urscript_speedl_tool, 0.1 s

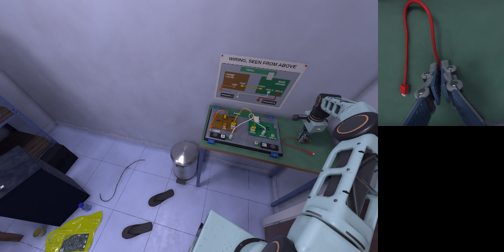R 634 709 486, 18 98 1, 4 -1 100, 3. Base. Camera 739, 0 78 63, 100 0 0

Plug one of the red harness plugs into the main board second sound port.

speedl(in_tool([0.000, 0.000, 0.000, 0.00, 0.00, 0.00]), a=5)
rq_move(192)
set_base([0.000, 0.000, 0.00])
